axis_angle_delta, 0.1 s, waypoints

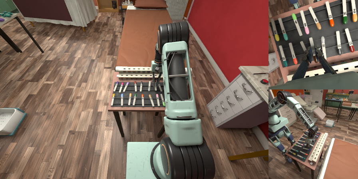R 558 -32 45, -27 0 -96, 1 100 0, 13. Base. Camera -5 135 713, 61 0 -80, 0 -100 0

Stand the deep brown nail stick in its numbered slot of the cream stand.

position: 1.0 -0.7 2.6; rotation: 0.00 -1.00 0.05 9.5; gripper: 0.8
base: 0.0 -0.1 0.0
